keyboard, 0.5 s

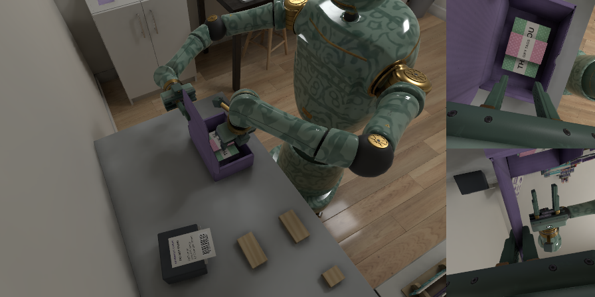R -125 639 579, 47 0 -88, 88 1 47, 8. L 3 678 496, -17 96 20, 86 4 51, 43. Base. Camera 799, -3 82 57, 100 3 0

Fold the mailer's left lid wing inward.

R> x8 L> d13 r18 s79 i21 q6 j16 x29
